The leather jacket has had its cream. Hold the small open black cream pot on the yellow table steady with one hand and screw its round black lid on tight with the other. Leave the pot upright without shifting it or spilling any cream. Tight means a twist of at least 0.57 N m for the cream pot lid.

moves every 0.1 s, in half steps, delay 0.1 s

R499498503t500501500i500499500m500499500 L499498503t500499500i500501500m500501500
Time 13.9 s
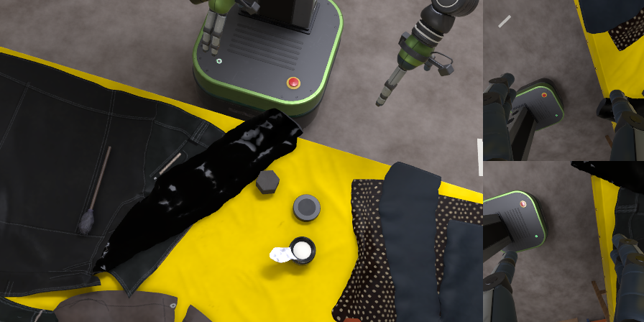C568 R495804451501600496453497412126t500425646i512574647m488574647e475725521 L594804416500600492427494432126t500575645i512426647m488426647e577728510

R489498498497504499500t500509500i500491500m500491500 L491498493497502497500t500491500i500509500m500509500
R475498490492512496500t500512500i500488500m500488500 L477496479495504493500t500488500i500512500m500512500
R452500479485522493500t500511500i500489500m500489500 L458494456489506487500t500489500i500511500m500511500
R429500471478532491500t500510499i500490499m500490499 L440492435484510480500t500489500i500511500m500511500
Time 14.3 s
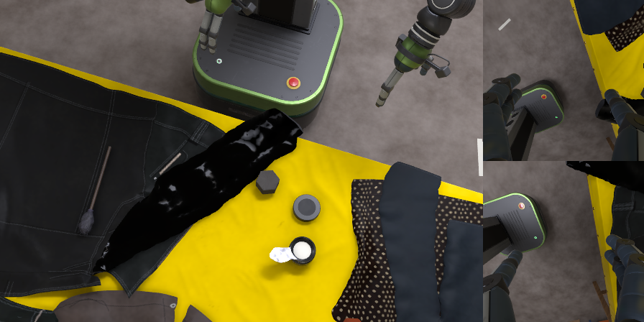C568 R491804449503600492447494415109t500436646i512562647m488562647e473725522 L591804412503599489425495434110t500564646i512437647m488437647e577728510

R411498462472542489500t500511500i500489500m500489500 L425492417480512475500t500497500i500500499m500500499
R401498458470546488500t500508500i500495500m500495500 L415490408478514474500t500493501i500505501m500505501
R398498455469548486500t500507501i500495501m500495501 L410490405477514472500t500497500i500503500m500503500
R398498455467550486500t500503500i500497500m500497500 L411490403477514472500i500505500m500505500
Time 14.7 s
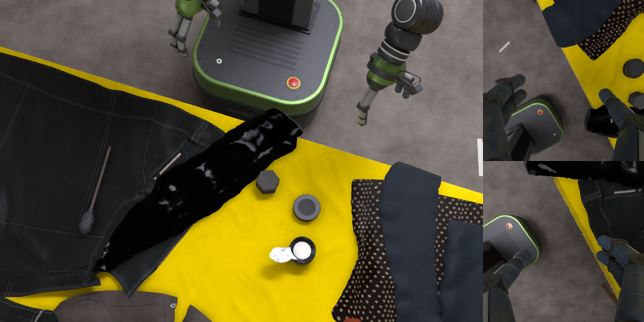C568 R477804442505597476429487431091t500446646i512554647m488554647e470726527 L579803398516596478421499439100t500558646i512441647m488441647e577728505

R398498455467550486500t500505500i500496500m500496500 L411490403477516472500t500498499
R398500455467550486500t500514499i500489500m500489500 L411490403475516473500t500498500
R398500455468550488500t500502500i500498500m500498500 L411490403475516473500t500488500i500509500m500509500
R398500455468550488500t500497500i500501500m500501500 L413492402477514472500t500499500i500501500m500501500
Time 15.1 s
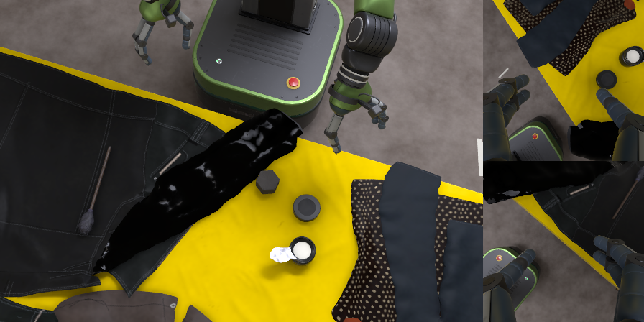C568 R459804433504590457410484459075t500455646i512547647m488547647e466727530 L564802380530588463416506446092t500555646i512446647m488446647e574727494

R398498455467550486500t500493500 L414492406477514472500t500493500i500506500m500506500
R397498453467548486500 L421492412478514474500t500505500i500497500m500497500
R399498452467550486500 L432492427482512479500
R399498452468550488500 L448492447486510484500
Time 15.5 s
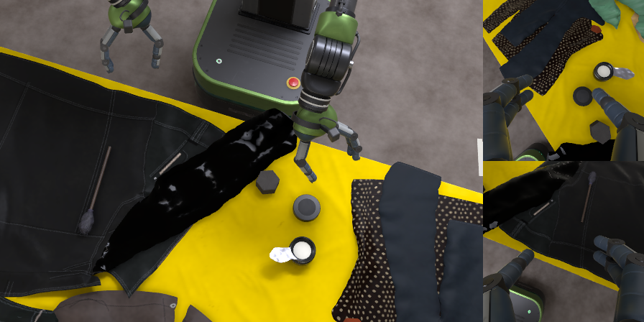C568 R438804423494579439401488495083t500449646i512550647m488550647e462726528 L548800361541575448413515453087t500552646i512449647m488449647e564719473

R404500454468548488500 L469494467
R411498456471544490500 L484496487496504495500
R426498466475538490500 L497496497
R443498474480530492500
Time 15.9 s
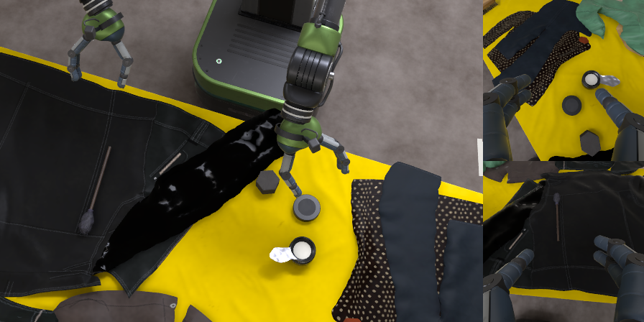C568 R423803415482569430402496521084t500449646i512550647m488550647e457725524 L543800356543571444412517455090t500554646i512447647m488447647e561716468

R467498485488518496500
R485498493
hold
R501498502500502500500
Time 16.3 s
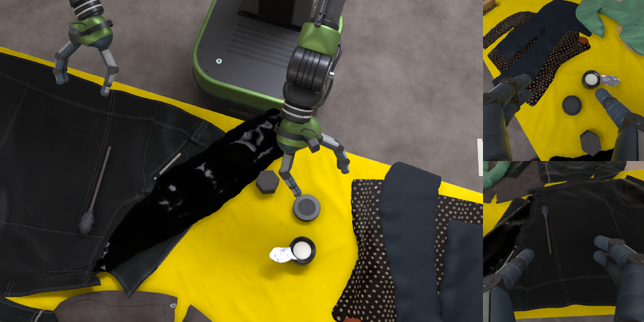C568 R416804413476564427405500531084t500449646i512550647m488550647e454723521 L543800356542571444412517455090t500554646i512447647m488447647e561716468

hold
hold
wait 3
R503496501 L503496503
hold
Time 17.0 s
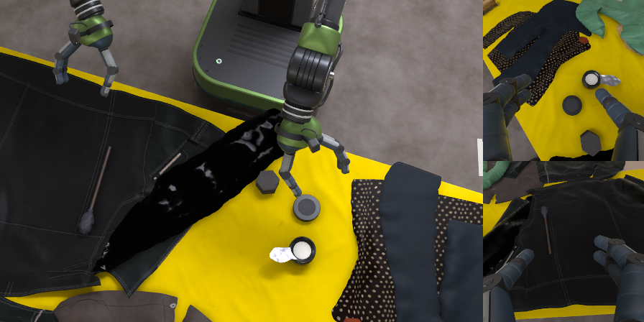C568 R416803413476565428405500532084t500449646i512550647m488550647e454723521 L543800356542571444412517455090t500554646i512447647m488447647e561716468

R503496503
hold
hold
hold
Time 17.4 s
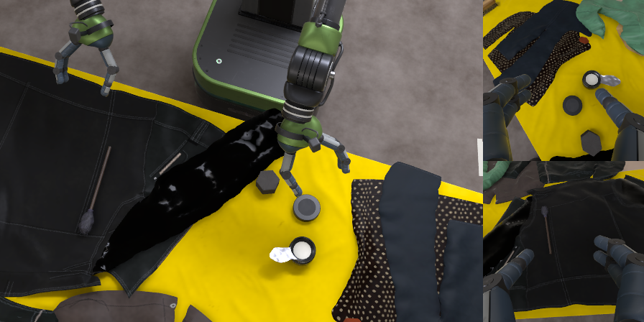C568 R417803413476565428405500532084t500449646i512550647m488550647e455724521 L544800356542571444412517455090t500554646i512447647m488447647e561716468

R501498502
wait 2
Re501510502 Le501510502
hold
Re505522507 Le503524509
Re505524509 L501496502e503526509
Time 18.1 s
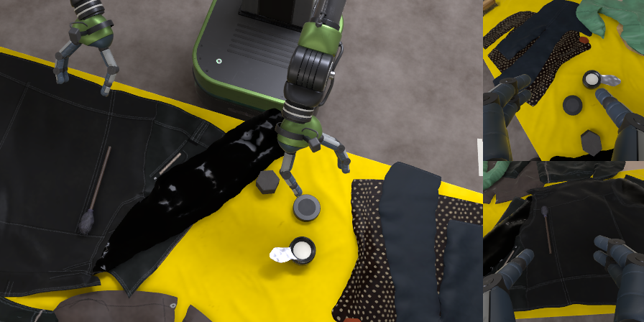C568 R417803413476565428405500532084t500449646i512550647m488550647e455725522 L544800357542571444412517455090t500554646i512447647m488447647e561718469

Re506530511 Le504532511
Re506532511 Le504534511
R503496501e506534511 Le504536511
Re508538510 Le504540511
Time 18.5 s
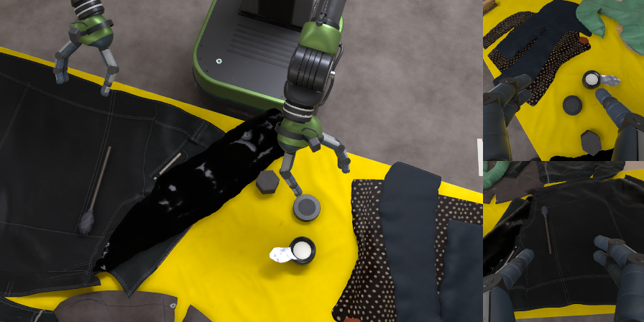C568 R417803413476565428405500532084t500449646i512550647m488550647e457730524 L544800357542571444412517455090t500554646i512447647m488447647e562723471

R501496502e508540510 Le504542511
Re506542511 Le504544511
Re506544511 Le503546509
Re506548511 L501496502e503548509
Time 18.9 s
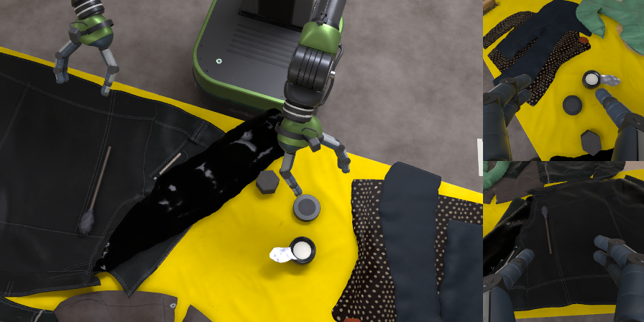C568 R417803413476565428405500532084t500449646i512550647m488550647e459739527 L544800357542571444412517455090t500554646i512447647m488447647e563733475

Re505550509 Le503552508
Re505552509 Le503554508
Re505552507 Le502554506
Re505552507 Le501552504
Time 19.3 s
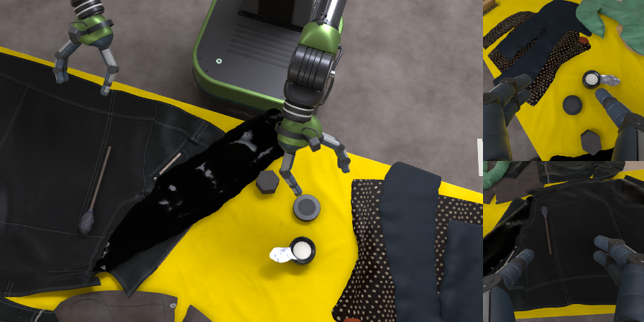C568 R417803413476565428405500532084t500449646i512550647m488550647e460748530 L544799357542571444412517455090t500554646i512447647m488447647e564743477

Re504552505 Le501552502
Re503552503 Le500552500
Re501552502 Le500552500
Re501552502 Le499550498
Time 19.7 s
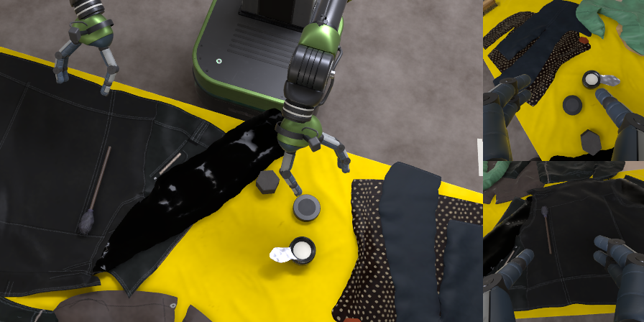C568 R417803413476565428405500532084t500449646i512550647m488550647e461755531 L544799357542571444412517455090t500554646i512447647m488447647e564750477

Re500550500 Le499550498
Re500550500 Le499548496
Re499550498 Le498548494
Re499550496 Le498548494
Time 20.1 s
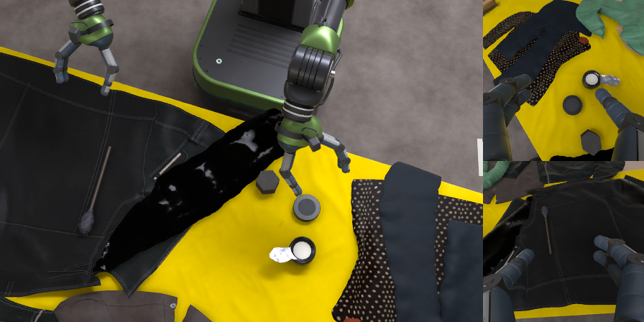C568 R417803413476565428405500532084t500449646i512550647m488550647e461767531 L544799357542571444412517455090t500554646i512447647m488447647e564761478

Re497550497 Le497548492
Re496550495 Le497548491
Re495550493 Le497548491
Re495550493 Le496546489
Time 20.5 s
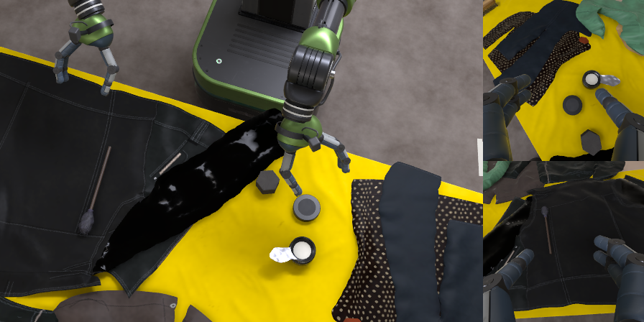C568 R416803413476565428405500532084t500449646i512550647m488550647e461776531 L544799357542571444412517455090t500554646i512447647m488447647e564770477

Re495548491 Le496546489
Re495548491 Le496544489
Re494548489 Le495544487
Re491548488 Le495544487
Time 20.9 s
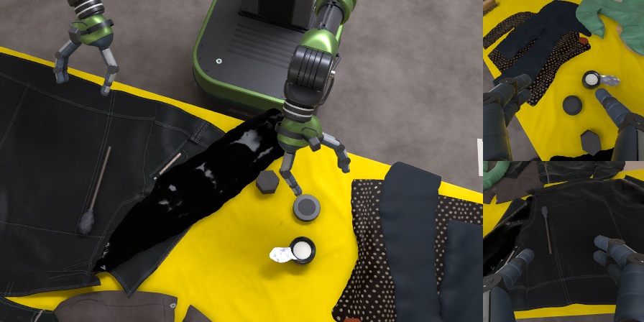C568 R417803413476565428405500532084t500449646i512550647m488550647e460782530 L544799357542571444412517455090t500554646i512447647m488447647e563776475

Re491548488 Le494544485
R503500501e491548488 Le494544485
Re491544488 Le494540485
Re491536488 L501500502e495534487
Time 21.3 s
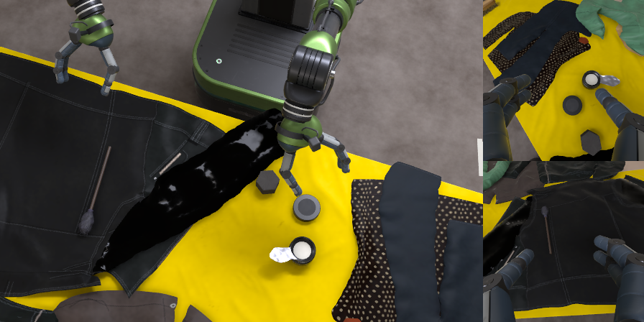C568 R417803413476565428405500532084t500449646i512550647m488550647e459791528 L544799357542571444412517455090t500554646i512447647m488447647e563784473

Re491530488 Le495526487
Re492526490 Le496522489
Re495522491 L503500501e497520491
R501500502e495520491 Le497518491
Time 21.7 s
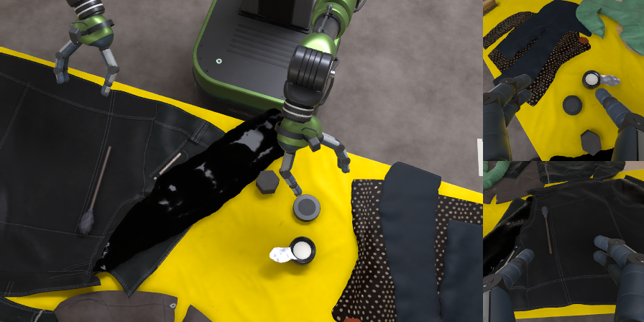C568 R417803413476565428405500532084t500449646i512550647m488550647e458797527 L544799357542571444412517455090t500554646i512447647m488447647e562790471

Re495516493
L501500502
Re496510495 Le498508494
hold
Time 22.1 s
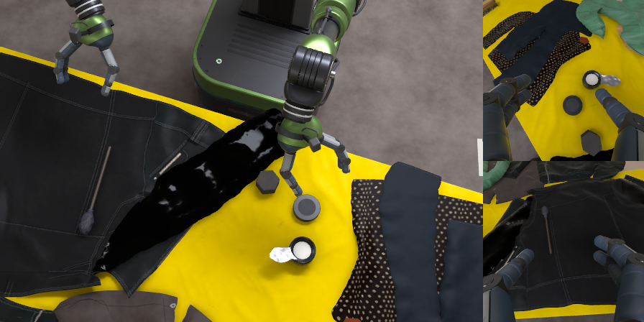C568 R417803413476565428405500532084t500449646i512550647m488550647e457800525 L544799357543571444412517455090t500554646i512447647m488447647e562793470

hold
hold
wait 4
R501498502e496508495 Le498506494
Re495512493 L501498502
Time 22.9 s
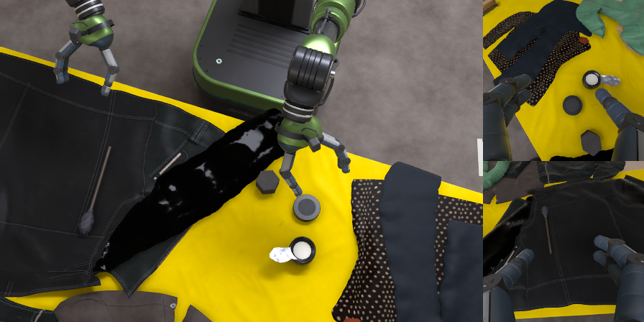C568 R417803413476565428405500532084t500449646i512550647m488550647e457801525 L544799357543571444412517455090t500554646i512447647m488447647e561793470

Re495516491 Le497514491
Re495518491 Le497514491
Re494520489 Le496518489
Re491522488 Le496520489
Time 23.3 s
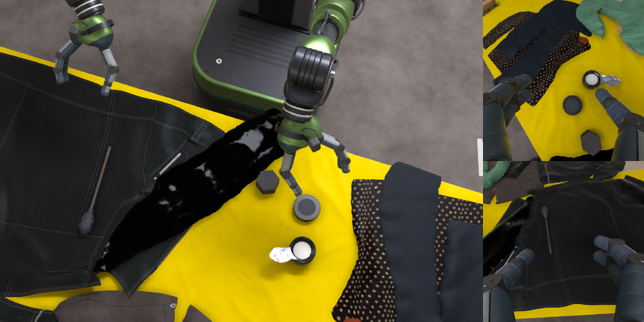C568 R417803413476564428405500532084t500449646i512550647m488550647e456805524 L544799357542571444412517455090t500554646i512447647m488447647e561796468

Re491526486 Le495522487
Re490528484 Le494524485
Re489530483 Le494526483
Re487532481 Le493526481
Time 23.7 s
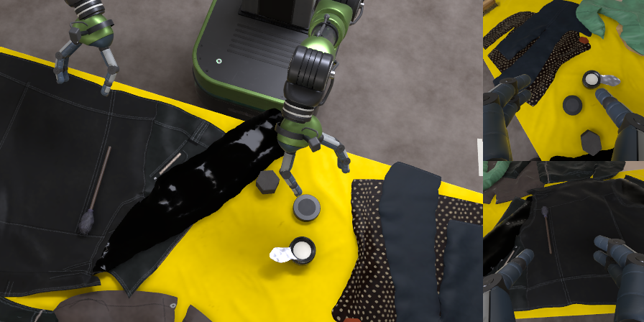C568 R417803413476565428405500532084t500449646i512550647m488550647e455809522 L544799357542571444412517455090t500554646i512447647m488447647e560801466

Re487534481 Le492528479
Re486534480 Le492530479
Re485536476 L501496502e492530477
Re485538476 Le491532476
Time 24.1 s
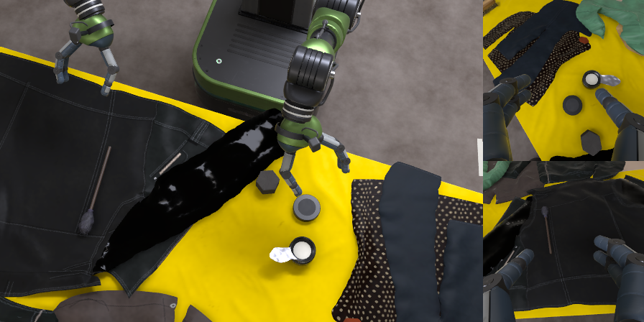C568 R417803413476565428405500532084t500449646i512550647m488550647e453816518 L544799357542571444412517455090t500554646i512447647m488447647e559806463

Re481538473 Le490532474
Re481538473 Le490532474
Re481536473 Le492530473
R501496502e481534473 Le492528473
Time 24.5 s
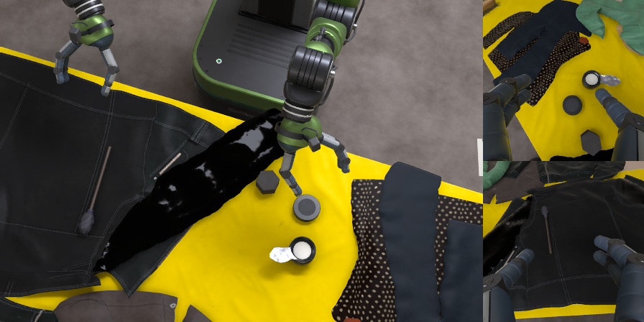C568 R417803413476565428405500532084t500449646i512550647m488550647e451821515 L544799357542571444412517455090t500554646i512447647m488447647e558811459

Re481532473 Le492528473
Re481532471 Le492526473
Re481532471 Le492526473
Re481532471 Le492526473
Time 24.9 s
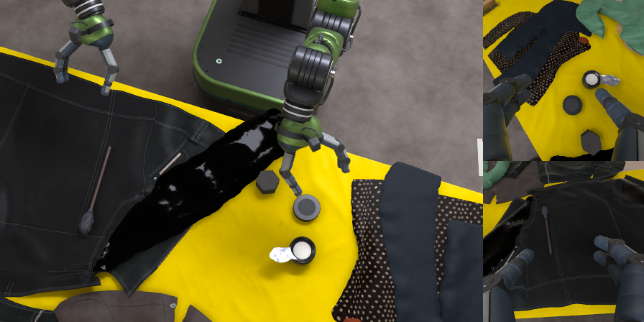C568 R417803413476564428405500532084t500449646i512550647m488550647e447827510 L544799357542571444412517455090t500554646i512447647m488447647e556816455

Re481530471 Le492526473
Re481530471 Le492524473
Re481528471 Le492522473
Re481526471 Le492522473
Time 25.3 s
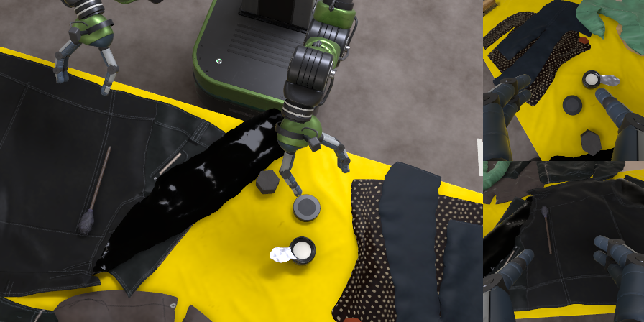C568 R417803413476565428405500532084t500449646i512550647m488550647e444833505 L544799357542571444412517455090t500554646i512447647m488447647e555821450

Re481526471 Le492520473
R501500502e481524471 Le492520473
Re481524471 Le492520473
Re480522469 Le493520475
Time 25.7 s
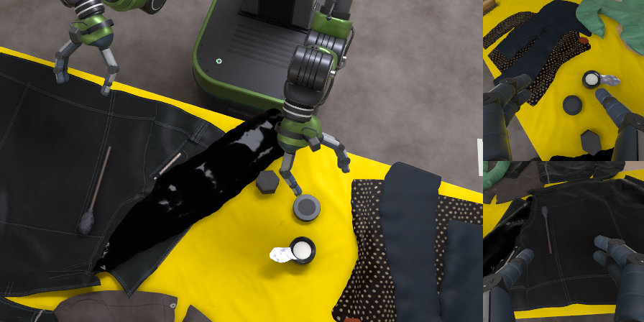C568 R417803413476564427405500532084t500449646i512550647m488550647e440838499 L544799357542571444412517455090t500554646i512447647m488447647e553825445

Re480522469 Le493518475
Re481520471 Le493518475
Re481520471 Le493516475
Re481518471 Le493516475
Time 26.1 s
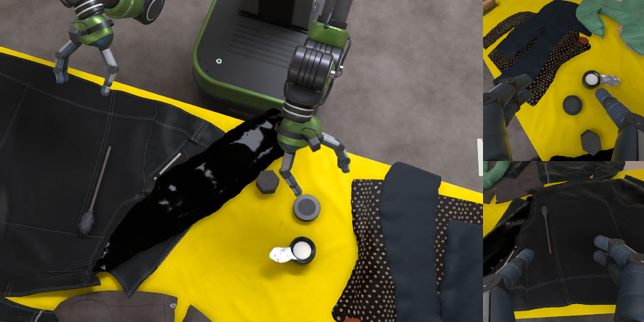C568 R417803413476564428405500532084t500449646i512550647m488550647e437841495 L544799357542571444412517455090t500554646i512447647m488447647e551828441

Re481518473 L503500501e494516477
Re485514476 Le495514481
Re486512480 Le494510485
Re489510483 Le495508487
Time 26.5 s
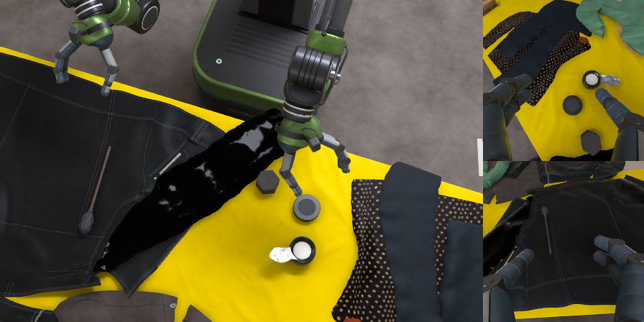C568 R417803413476565428405500532084t500449646i512550647m488550647e433845489 L544799357542571444412517455090t500554646i512447647m488447647e550831437

R501500502e491510486 Le496508489
Re493508488 L501500502e497508491
Le497506492
hold
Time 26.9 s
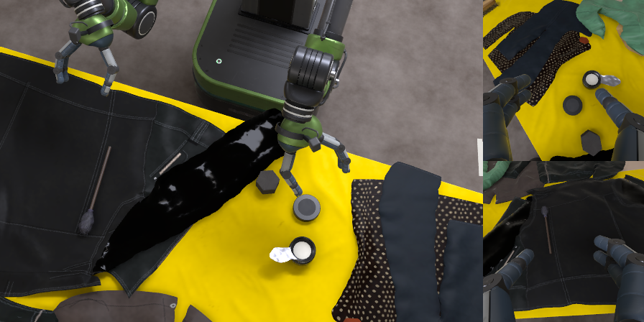C568 R417803413476564427405500532084t500449646i512550647m488550647e432846487 L544799357543571444412517455090t500554646i512447647m488447647e549832435

Re498504494 Le499504496
hold
hold
hold
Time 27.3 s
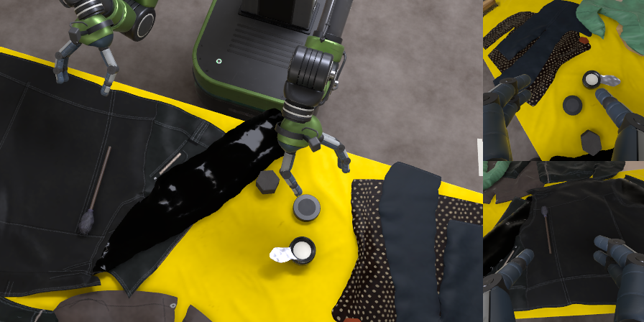C568 R417803413476564427405500532084t500449646i512550647m488550647e431847486 L544799357543571444412517455090t500554646i512447647m488447647e549833434

R504500500499498503500 L500502500
R521502494495498504500 L493510492497502497500
R543506484490500508500 L482522479493504492500
R574512470485500512500 L466540461488508485500
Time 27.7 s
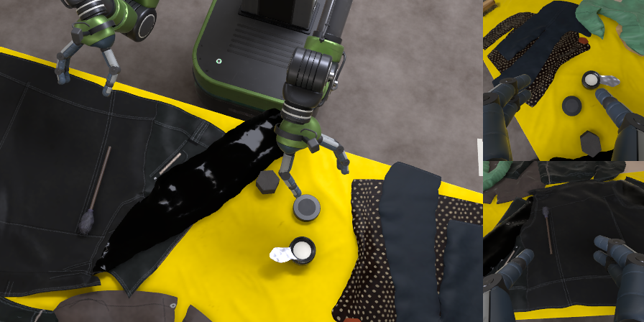C568 R419803411475562426405499531084t500449646i512550647m488550647e434848486 L542801355543569442412518455090t500554646i512447647m488447647e548834435

R598516460480500516500 L455554448485510482500
R615518453475500518500 L447566437481512477500
R624520450472500521500 L442572434478512476500
R628520448472498521500 L445576437478512476500
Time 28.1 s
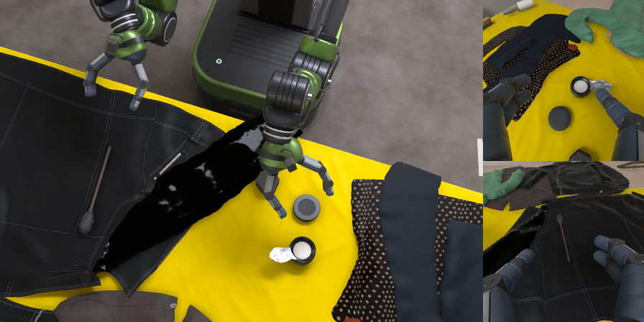C568 R435806404470551419405494532084t500449646i512550647m488550647e445854487 L535810346547559435412524458090t500554646i512447647m488447647e546838439

R628520448472498521500 L451574448482512479500
R621520451472498521500 L469564467
R612518457473500520500 L484550485493504494500
R589514465480500516500 L497530497
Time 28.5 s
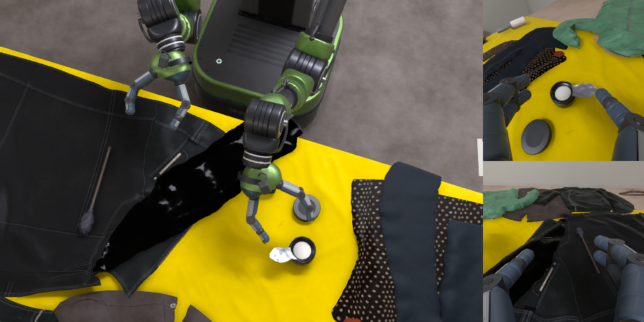C568 R459810393464530412407487533084t500449646i512550647m488550647e467864493 L527823337549547427413530461090t500554646i512447647m488447647e544845445

R566510476484500510500 L500514500
R536504487
R516502496494498502500
hold
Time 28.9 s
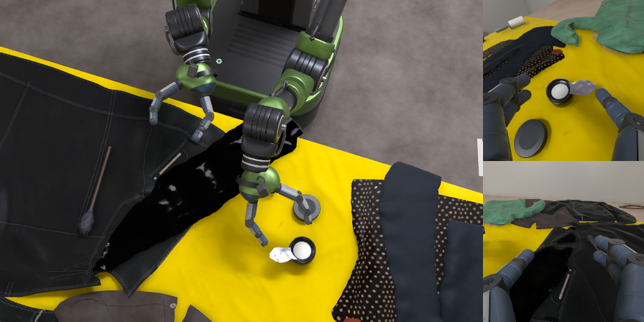C568 R468811390463522410407484534084t500449646i512550647m488550647e472866496 L527825336549547427413530461090t500554646i512447647m488447647e544846446

R501500502
R501498502500500500500
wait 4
R499500503 L499498503
R496500501
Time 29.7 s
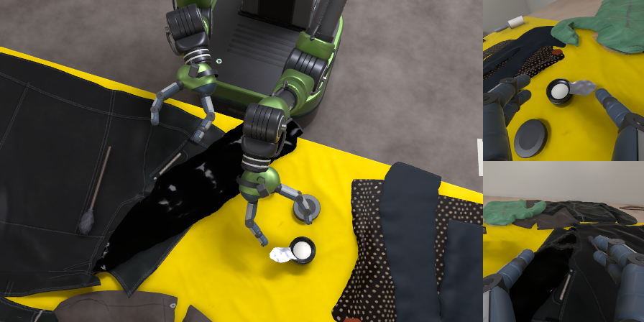C568 R468811390463522410407484534084t500449646i512550647m488550647e472866496 L527825336549547427413530461090t500554646i512447647m488447647e545846446

hold
hold
hold
L499514503
L499530503
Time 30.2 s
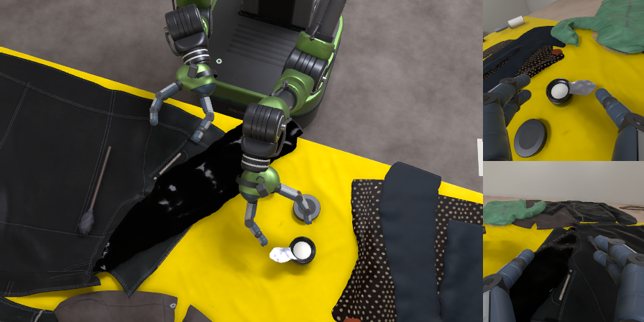C568 R468811390463522410407484534084t500449646i512550647m488550647e472866496 L527825336549547427413530461090t500554646i512447647m488447647e544846446

L499542503
L500544500500502500500
L505542496
L511536490
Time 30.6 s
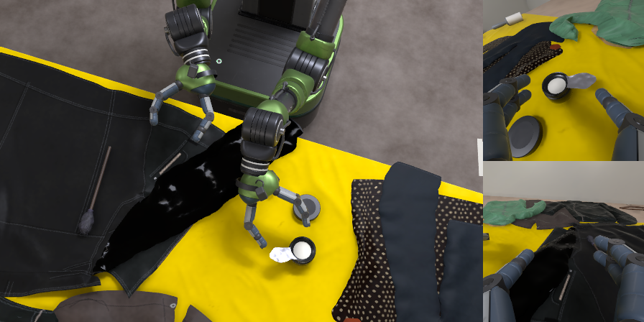C568 R468811390463522410407484534084t500449646i512550647m488550647e472866496 L526832337549547427413530461090t500554646i512447647m488447647e545849448

L521522482
L527510475
L531502469
L533498469
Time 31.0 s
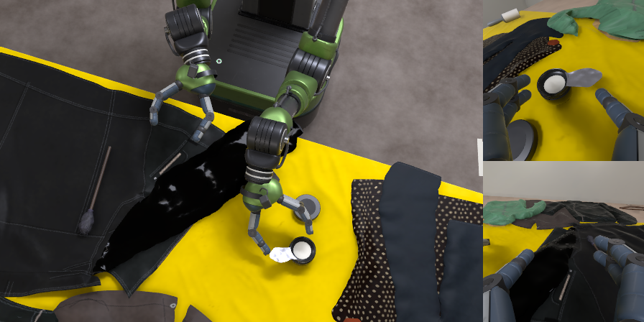C568 R468811390463522410407484534084t500449646i512550647m488550647e472866496 L529837333549547426413530462090t500554646i512447647m488447647e548850448

L527488475
L520476484
L513466495
L512462504
